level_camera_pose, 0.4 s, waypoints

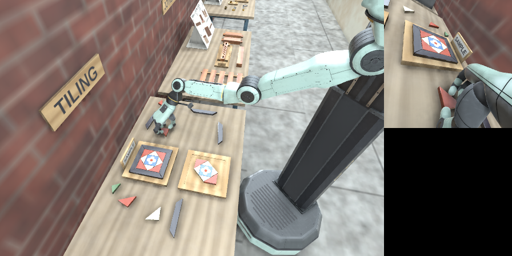R -141 888 794, 0 100 0, -79 0 -62, 18, tips 22 30 129, 23 81 130, 8 53 81, -13 50 72. Base. Camera 894, 0 74 68, 100 0 0
R465722448500600500421500438018t500500500i500500500m500500500r500500500 B500500500

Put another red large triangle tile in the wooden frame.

R468714445500600500421500438003t500508497i501490496m500501497r500501497
